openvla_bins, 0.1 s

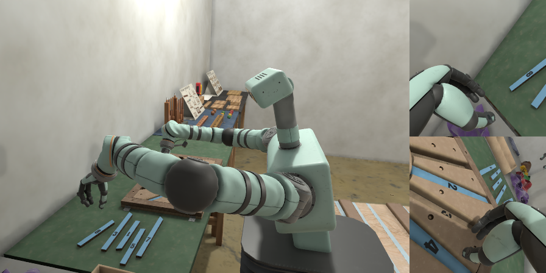R -190 166 1290, -21 91 34, -12 33 -94, 23, tips 11 23 104, 17 59 105, 3 58 105. L -303 185 797, -4 95 32, 93 15 -35, 26, tips 13 -20 104, 18 -58 105, 3 -59 105. Base. Camera 638, 4 -95 -32

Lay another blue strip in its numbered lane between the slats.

127 132 112 127 145 131 77 128 128 128 128 128 128 128 128 128 128 128 128 128 128 128 83 128 128 128 128 128 128 128 128 128 128 128 128
